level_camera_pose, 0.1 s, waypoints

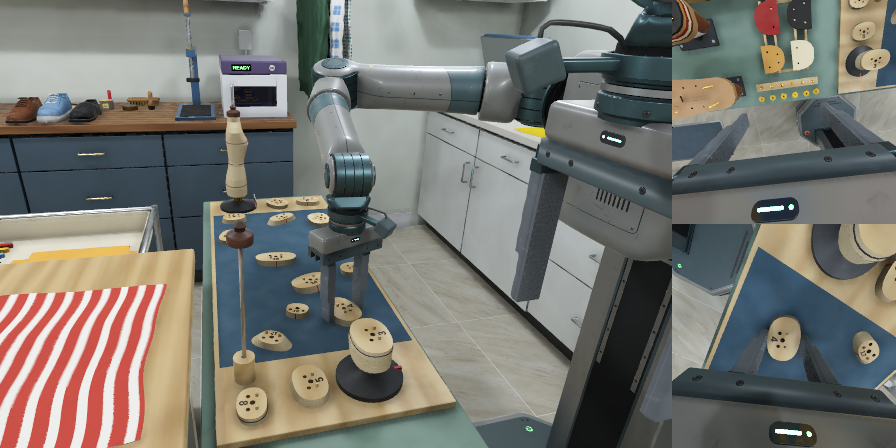R 28 484 719, 0 100 0, -81 0 -59, 56. L 198 212 289, 0 100 0, -27 0 96, 128. Base. Camera 509, 1 40 92, 100 -3 0
R507621430500600500419500441056 L549553322500600500473500596128 B500500500

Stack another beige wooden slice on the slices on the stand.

R507607424500600500419500442051
